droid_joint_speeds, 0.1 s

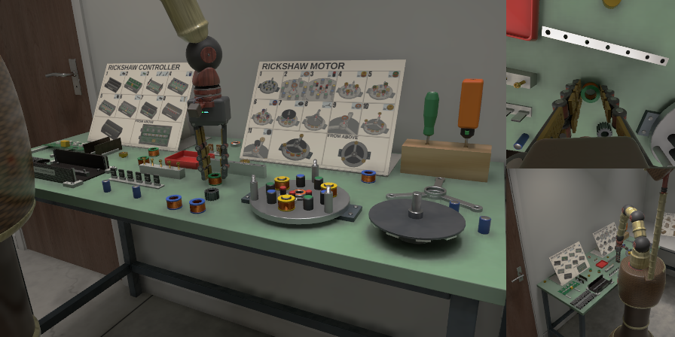R joints 77 43 41 74 0 21 -55, 158 -562 34, 0 0 -100, -38 -93 0, 32. Torso joints 408. Base. Camera -817 -548 361, 94 -11 -32, -13 -99 -5

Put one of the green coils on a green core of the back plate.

[0.06, -0.17, -0.03, 0.10, 0.00, 0.10, -0.06, 0.81, 0.000, 0.000, 0.000, 0.00]
